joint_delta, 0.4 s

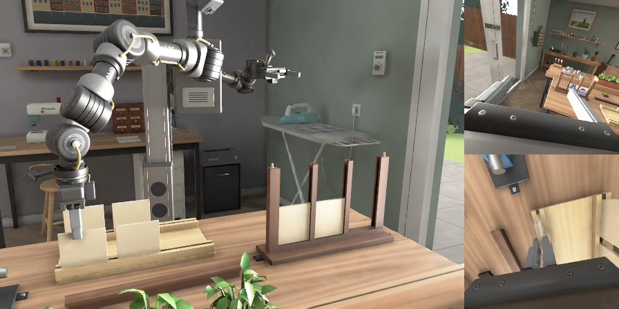R joints 75 134 -145 62 -30 36 22, -273 -743 108, 0 0 -100, -19 98 0, 6. L joints 69 42 -61 143 -30 -32 -86, 443 16 439, 44 -89 -12, -90 -44 -4, 110. Torso joints 800. Base. Camera -54 -1569 461, 16 96 -22, 99 -16 0

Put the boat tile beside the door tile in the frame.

R422531590549455509486494 L498502501500502502498500 B500500500
